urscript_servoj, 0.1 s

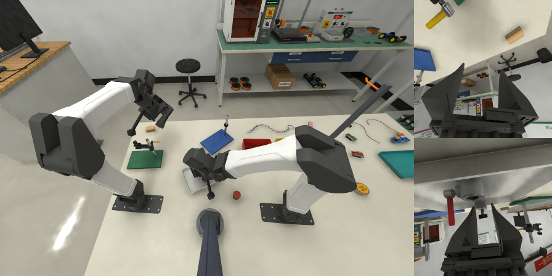R joints 75 9 126 5 118 29, 221 69 31, 60 43 -67, -58 81 -1, 33. L joints 6 -6 106 53 86 -30, 384 276 147, 45 -11 -89, 55 81 18, 75. Camera -85 5 639, 62 4 -78, 7 -100 0
servoj([1.3156, 0.1551, 2.1994, 0.0888, 2.0675, 0.5091]) # right
rq_move(142) # right
servoj([0.1062, -0.0963, 1.8473, 0.9167, 1.5072, -0.5171]) # left
rq_move(0) # left

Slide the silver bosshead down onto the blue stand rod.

servoj([1.3141, 0.1680, 2.2109, 0.0483, 2.0700, 0.5050]) # right
rq_move(231) # right
servoj([0.0972, -0.1084, 1.7890, 0.9326, 1.4348, -0.4064]) # left
rq_move(10) # left
